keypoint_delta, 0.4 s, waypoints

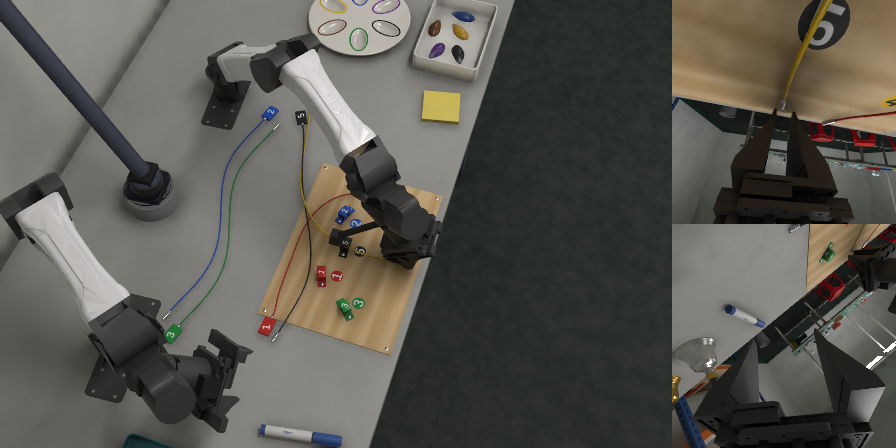R -167 1208 460, 76 63 13, 28 -51 81, 75. L 117 1323 722, 52 84 -16, 29 0 96, 20. Camera 1340, -1 86 52, 100 1 0

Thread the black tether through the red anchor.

R500500500 L489467508496500465485500480
